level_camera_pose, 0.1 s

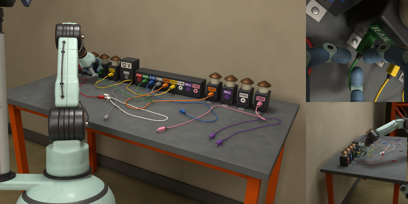R -298 542 1760, 39 81 44, 90 -23 -37, 19, tips 0 -17 133, 15 8 133, -17 9 132. Base. Camera 582, 1 37 93, 100 -2 0
R425636690539581544590477463019t500500500i500500500m500500500 B500500500

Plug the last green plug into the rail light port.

R425634688539581544590477463020i500500499m498499500
